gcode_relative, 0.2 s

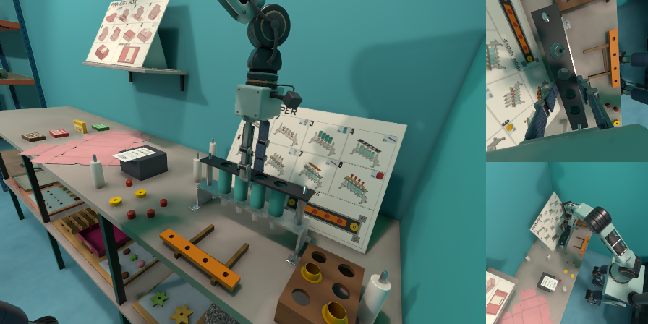R 496 -234 959, 0 0 -100, -100 2 0, 47. Base. Camera 89 -453 1165, 79 48 -39, 54 -83 8

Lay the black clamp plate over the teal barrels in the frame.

G91 G1 X0.5 Y0.8 Z0.0 A0.0 B0.0 C0.0 S59.2
